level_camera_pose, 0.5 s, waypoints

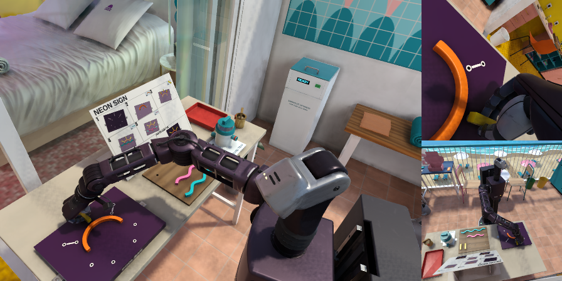R -355 773 502, -3 96 29, -81 15 -57, 8, tips 10 20 105, 18 38 100, 4 45 104, -7 27 56, -16 28 53. Base. Camera 812, 5 64 77, 100 -8 0
R411693375497596529419515443008t500500500i500500500m500500500r500500500l500500500 B500500500

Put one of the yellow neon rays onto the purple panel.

R412693375496596529419514443000t503512498i499492495m500499500r499500501l501500500
